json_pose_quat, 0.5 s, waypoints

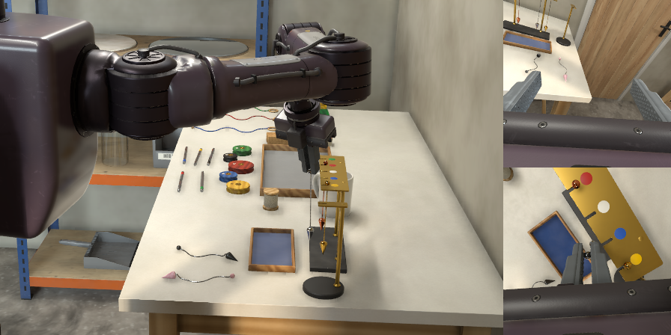R 612 -391 203, 34 -12 -93, -35 -94 0, 9. L 461 129 216, -13 -98 -17, -96 8 28, 110. Camera -949 -570 750, 93 18 -33, 20 -98 3
{"right": {"position": [0.612, -0.391, 0.203], "rotation": [0.031, 0.968, -0.173, 0.180], "gripper": 0.009}, "left": {"position": [0.461, 0.129, 0.216], "rotation": [0.539, 0.583, -0.497, 0.349], "gripper": 0.110}}

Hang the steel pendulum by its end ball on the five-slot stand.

{"right": {"position": [0.616, -0.402, 0.199], "gripper": 0.006}}
